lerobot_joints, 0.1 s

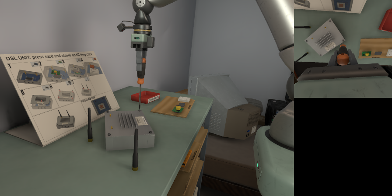R joints 31 27 37 91 -17 68 2, 565 -31 225, 0 0 -100, 14 -99 0, 31. Torso joints 476. Base. Camera 228 651 322, 39 -88 -28, -91 -42 4
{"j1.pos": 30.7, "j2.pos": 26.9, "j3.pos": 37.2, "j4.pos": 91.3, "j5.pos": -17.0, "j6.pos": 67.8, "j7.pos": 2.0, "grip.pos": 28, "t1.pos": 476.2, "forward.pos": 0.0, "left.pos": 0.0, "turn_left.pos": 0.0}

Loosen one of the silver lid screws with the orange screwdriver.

{"j1.pos": 26.2, "j2.pos": 25.6, "j3.pos": 30.6, "j4.pos": 91.3, "j5.pos": -13.5, "j6.pos": 66.9, "j7.pos": 28.8, "grip.pos": 20, "t1.pos": 476.4, "forward.pos": 0.0, "left.pos": 0.0, "turn_left.pos": 0.0}
